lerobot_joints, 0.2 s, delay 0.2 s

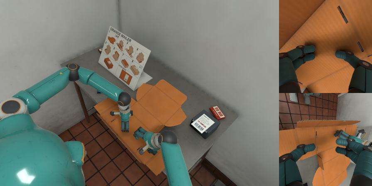R joints 78 74 -60 113 112 -62 -44, 427 -132 130, -3 55 -83, -7 83 55, 48, tips 0 -33 130, 12 32 131, -12 32 130. L joints 94 40 -86 91 88 -74 -62, 479 61 3, 0 -1 -100, 67 74 -1, 48, tips 0 32 130, 12 -32 131, -12 -33 131. Torso joints 463. Base. Camera 115 -438 972, 46 49 -74, 74 -67 2
{"right_j1.pos": 77.6, "right_j2.pos": 74.3, "right_j3.pos": -60.4, "right_j4.pos": 113.1, "right_j5.pos": 111.9, "right_j6.pos": -62.5, "right_j7.pos": -43.6, "right_grip.pos": 38, "right_thumb_x.pos": 0.0, "right_thumb_y.pos": -33.2, "right_thumb_z.pos": 129.9, "right_index_x.pos": 11.5, "right_index_y.pos": 31.9, "right_index_z.pos": 130.7, "right_middle_x.pos": -11.5, "right_middle_y.pos": 32.0, "right_middle_z.pos": 130.5, "left_j1.pos": 94.1, "left_j2.pos": 40.5, "left_j3.pos": -85.9, "left_j4.pos": 90.9, "left_j5.pos": 88.0, "left_j6.pos": -74.2, "left_j7.pos": -62.0, "left_grip.pos": 38, "left_thumb_x.pos": 0.0, "left_thumb_y.pos": 32.2, "left_thumb_z.pos": 129.6, "left_index_x.pos": 11.5, "left_index_y.pos": -31.5, "left_index_z.pos": 130.6, "left_middle_x.pos": -11.5, "left_middle_y.pos": -33.4, "left_middle_z.pos": 130.8, "t1.pos": 463.0, "forward.pos": 0.0, "left.pos": 0.0, "turn_left.pos": 0.0}

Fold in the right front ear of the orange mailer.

{"right_j1.pos": 72.0, "right_j2.pos": 80.8, "right_j3.pos": -59.8, "right_j4.pos": 125.5, "right_j5.pos": 111.1, "right_j6.pos": -55.0, "right_j7.pos": -40.7, "right_grip.pos": 38, "right_thumb_x.pos": 0.0, "right_thumb_y.pos": -33.4, "right_thumb_z.pos": 130.4, "right_index_x.pos": 11.5, "right_index_y.pos": 32.3, "right_index_z.pos": 131.5, "right_middle_x.pos": -11.5, "right_middle_y.pos": 32.5, "right_middle_z.pos": 130.4, "left_j1.pos": 93.5, "left_j2.pos": 39.9, "left_j3.pos": -86.7, "left_j4.pos": 90.0, "left_j5.pos": 87.0, "left_j6.pos": -73.8, "left_j7.pos": -61.8, "left_grip.pos": 41, "left_thumb_x.pos": 0.0, "left_thumb_y.pos": 35.0, "left_thumb_z.pos": 131.6, "left_index_x.pos": 11.5, "left_index_y.pos": -37.0, "left_index_z.pos": 133.1, "left_middle_x.pos": -11.5, "left_middle_y.pos": -29.4, "left_middle_z.pos": 131.8, "t1.pos": 462.3, "forward.pos": 0.0, "left.pos": 0.0, "turn_left.pos": 0.0}
